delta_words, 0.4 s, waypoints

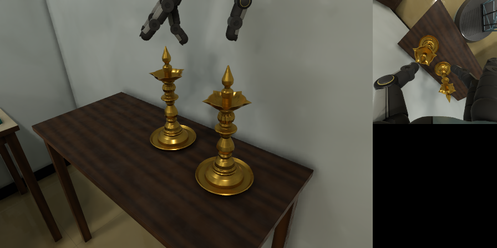R 38 100 547, 1 100 0, -100 1 -8, 78, tips 0 -52 176, 30 122 160, 0 49 178, -30 123 158. Camera 522, -2 50 86, 100 4 0

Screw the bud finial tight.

R left 6 up 1 near 3 tipaway 0 open 2t500499500i500503497m500500500r500501499
